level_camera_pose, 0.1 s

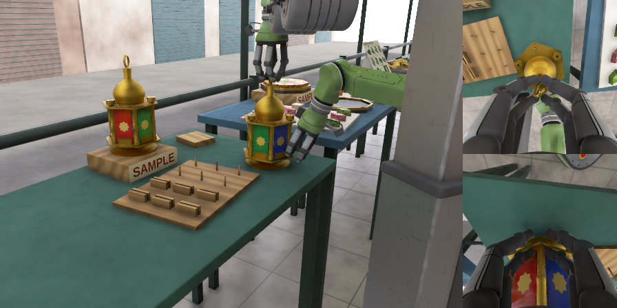R 193 380 1060, -33 93 18, -46 0 -89, 17, tips 19 -17 147, 18 17 146, -18 17 146, -18 -17 147. L 112 158 1100, 0 100 0, 67 0 75, 1, tips 19 8 146, 18 -9 147, -18 -8 146, -18 9 147. Base. Camera 422, 0 34 94, 100 0 0
R548595515467593518454500411017t500500500i500500500m500500500r500500500 L528540525500600500567500575001t500500500i500500500m500500500r500500500 B500500500

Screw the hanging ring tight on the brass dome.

R549597515468593517454500411018t500499500i500502500m500507502r500494502 L528540525500600500566500575010t495509502i500499500m500488503r500501500
